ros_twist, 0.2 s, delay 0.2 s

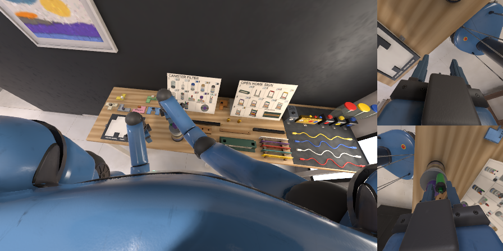R 487 179 241, 0 0 -100, 90 44 0, 33. L 362 306 201, 0 0 -100, -78 -62 0, 56. Base. Camera 93 8 947, 46 6 -89, 13 -99 0

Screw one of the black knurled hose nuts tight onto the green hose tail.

right_twist: {linear: {x: -0.002, y: 0.001, z: -0.003}, angular: {x: 0.00, y: 0.01, z: 2.24}}
right_gripper: {position: 0.033}
left_twist: {linear: {x: 0.000, y: 0.000, z: 0.000}, angular: {x: 0.00, y: 0.00, z: 0.00}}
left_gripper: {position: 0.056}
cmd_vel: {linear: {x: 0.000, y: 0.000}, angular: {z: 0.00}}
